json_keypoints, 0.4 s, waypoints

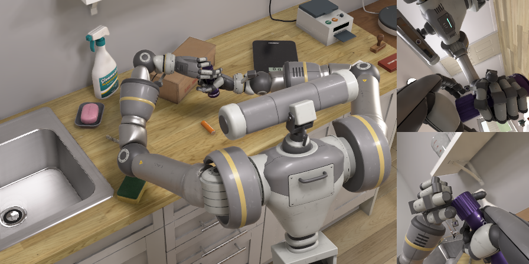R 603 98 208, -33 94 -13, 91 35 24, 0, tips 5 46 95, 16 35 77, 5 31 62, -7 22 59, -14 24 65. L 624 50 261, 26 -94 -24, 94 30 -17, 65, tips 12 -1 105, 20 -78 105, 5 -78 105, -8 -34 55, -18 -33 50. Camera -750 573 1335, 70 -24 -67, -34 -94 -1
{"right": {"points": [642.5, -14.5, 223.9, 593.9, 94.2, 206.1, 612.1, 101.3, 210.8], "thumb": [5.5, 45.6, 95.4], "index": [15.8, 34.9, 77.1], "middle": [5.2, 30.9, 61.6], "ring": [-6.8, 22.3, 58.8], "little": [-14.5, 23.8, 64.9]}, "left": {"points": [593.1, 162.4, 289.3, 663.7, 62.7, 253.6, 583.9, 37.3, 267.9], "thumb": [12.1, -0.6, 104.8], "index": [19.6, -77.9, 105.4], "middle": [4.8, -78.3, 105.5], "ring": [-8.2, -33.8, 55.1], "little": [-17.9, -32.5, 50.1]}}

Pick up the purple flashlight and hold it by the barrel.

{"right": {"points": [640.9, -12.3, 224.7, 593.6, 96.8, 205.9, 611.6, 103.7, 211.3], "thumb": [13.1, 71.5, 77.7], "index": [14.8, 32.3, 76.1], "middle": [5.6, 27.8, 58.3], "ring": [-8.0, 22.8, 52.5], "little": [-12.8, 22.7, 59.3]}, "left": {"points": [604.6, 159.2, 236.7, 667.8, 51.0, 259.8, 583.7, 36.3, 262.7], "thumb": [12.2, -0.7, 104.9], "index": [19.5, -78.1, 105.4], "middle": [4.8, -78.1, 105.4], "ring": [-8.2, -33.8, 55.4], "little": [-17.6, -32.4, 49.6]}}
